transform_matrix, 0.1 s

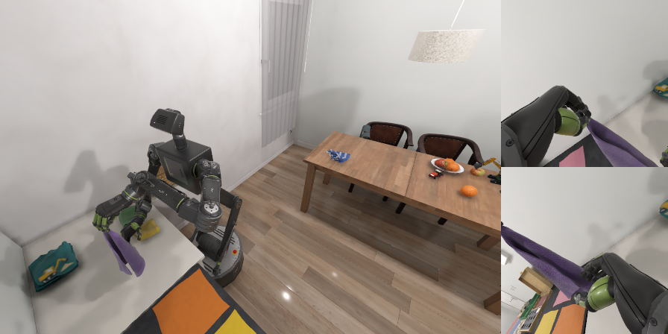R 442 34 963, 27 96 -9, 96 -27 0, 31, tips 15 24 124, 21 70 125, 4 70 125, -13 71 122, -28 72 110. L 496 104 1191, 46 -11 -88, -86 18 -47, 0, tips 15 -47 121, 21 -54 125, 4 -55 125, -12 -50 122, -27 -52 109. Base. Camera 559 836 1774, -67 -47 -58, -55 83 -4
right matrix: 0.027 0.962 0.273 0.442 0.087 -0.274 0.958 0.034 0.996 -0.003 -0.091 0.963; gripper: 0.031; thumb: 0.015 0.024 0.124; index: 0.021 0.070 0.125; middle: 0.004 0.070 0.125; ring: -0.013 0.071 0.122; little: -0.028 0.072 0.110
left matrix: -0.212 -0.863 0.458 0.496 -0.977 0.184 -0.106 0.104 0.007 -0.470 -0.883 1.191; gripper: 0.000; thumb: 0.015 -0.047 0.121; index: 0.021 -0.054 0.125; middle: 0.004 -0.055 0.125; ring: -0.012 -0.050 0.122; little: -0.027 -0.052 0.109
base: 0.000 0.000 0.000

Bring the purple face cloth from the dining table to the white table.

right matrix: 0.027 0.962 0.273 0.445 0.087 -0.274 0.958 0.043 0.996 -0.003 -0.091 0.962; little: -0.028 0.073 0.110
left matrix: -0.212 -0.863 0.459 0.496 -0.977 0.184 -0.105 0.104 0.006 -0.471 -0.882 1.191; thumb: 0.017 -0.059 0.116; index: 0.020 -0.044 0.121; middle: 0.005 -0.050 0.123
